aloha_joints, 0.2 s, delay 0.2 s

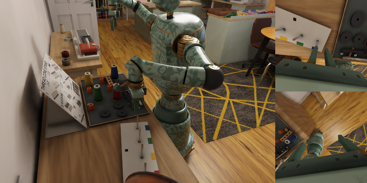R joints 164 76 -126 117 -118 138 -172, 359 -384 295, 0 0 -100, -34 -94 0, 110. L joints 94 83 -82 116 128 -113 69, 404 416 129, 1 0 -100, -3 -100 0, 24. Torso joints 286. Base. Camera 581 1083 666, -23 -81 -54, -96 26 1
[1.643, 1.451, -1.427, 2.028, 2.227, -1.978, 1.196, 0.21, 2.859, 1.334, -2.199, 2.051, -2.057, 2.408, -3.001, 1.00, 0.286, 0.000, 0.000, 0.000]

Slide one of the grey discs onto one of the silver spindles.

[1.594, 1.286, -1.397, 2.044, 2.206, -1.991, 0.874, 0.62, 2.859, 1.334, -2.199, 2.050, -2.057, 2.408, -3.002, 1.00, 0.286, 0.000, 0.000, 0.000]
